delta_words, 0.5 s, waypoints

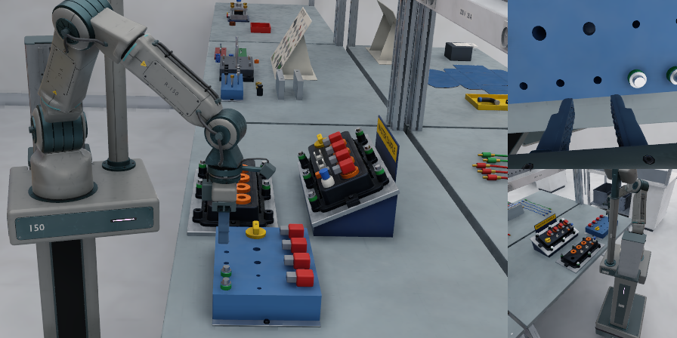R -42 653 1329, 0 100 1, 3 1 -100, 36. Base. Camera 780, 1 36 93, 100 -3 0

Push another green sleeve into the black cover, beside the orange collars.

R right 9 down 17 near 56 tipaway 0 B500500500
